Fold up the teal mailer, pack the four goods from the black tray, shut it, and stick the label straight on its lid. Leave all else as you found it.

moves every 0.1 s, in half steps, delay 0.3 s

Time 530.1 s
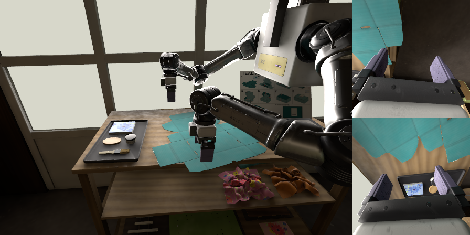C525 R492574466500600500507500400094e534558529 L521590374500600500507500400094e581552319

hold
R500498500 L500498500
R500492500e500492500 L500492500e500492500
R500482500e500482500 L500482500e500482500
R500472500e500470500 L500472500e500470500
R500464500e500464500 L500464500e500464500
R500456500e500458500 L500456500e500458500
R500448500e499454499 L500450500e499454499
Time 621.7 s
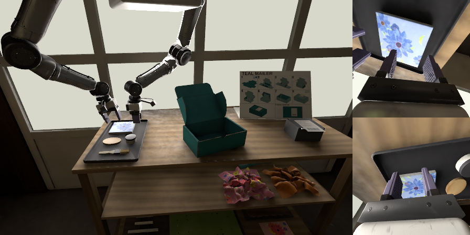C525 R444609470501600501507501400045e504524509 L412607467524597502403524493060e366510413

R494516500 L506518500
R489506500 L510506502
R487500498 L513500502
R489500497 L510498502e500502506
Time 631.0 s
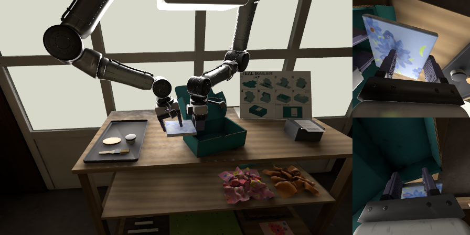C525 R523592421502600501513500401045e575531481 L495590417523597503403523488062e414506399

hold
hold
B499498499
B499496497
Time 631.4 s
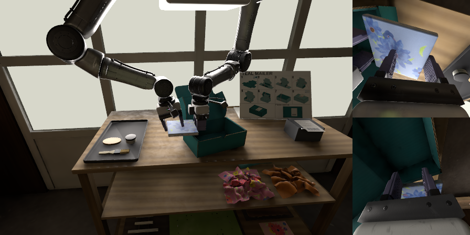C525 R524592421502600501512500401045e577531481 L496590418523597503403523489062e415506400

B499495495
B499494493
B499492492
B499491491
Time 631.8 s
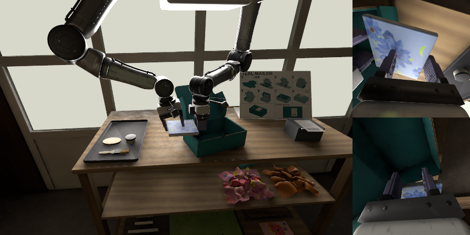C525 R525592421502600501511500401045e578531480 L497590418523597503403523490062e416506401

B498490491
B498490490
B499489490
B499489490
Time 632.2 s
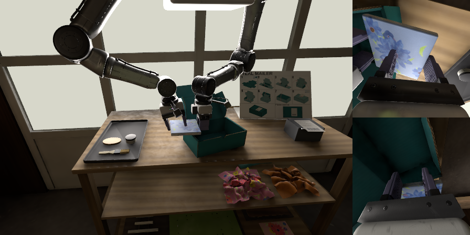C525 R528592422502600501509500400045e582531480 L500590419523597502403523492062e418506404

B499490490
B499490490
B499491490
B499491491
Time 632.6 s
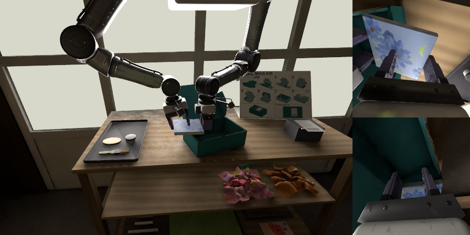C525 R531592422502600501506500400045e588531478 L504590420523597501403523495062e421506407

B499492492
B499493494
B500495495
B500496497
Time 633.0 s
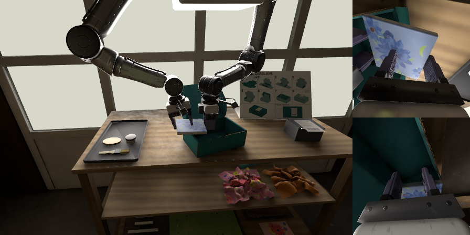C525 R535592422502600500503500400045e592531477 L507590421523597501403523497062e424506410

B500498498
hold
hold
hold
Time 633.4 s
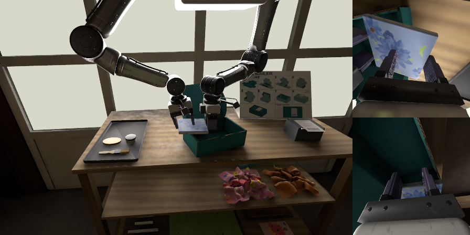C525 R536592423502600501502500400045e595531476 L508590422523597501403523498062e426506412

hold
hold
hold
hold
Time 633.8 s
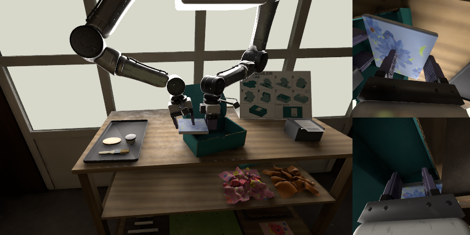C525 R536592423502600500502500400045e595531476 L508590422523597500403523498062e426506412

R501498504500496503500 L515498504500496497500
R511496511500492503500 L527498507500492497500
R529498522501486501500 L548498512500486497500
R546498530501480501500 L563496516501480496500
R563498542500474503500e564488541 L583496522501472496500
R573496549499470501500e584484535 L593498527501470496500
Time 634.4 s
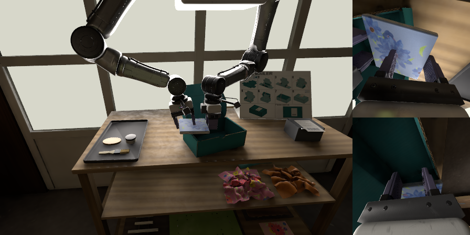C525 R538592424501600501504500400045e597531478 L510590422523597501403523496061e428507412

R570496546499470501500e584480527 L592498525501470496500
R556496538500474503500e563480528 L576496521500474497500
R535498525500482503500e542484520 L554496515500482497500
R520498514499490501500e527492507 L537496515501490496500
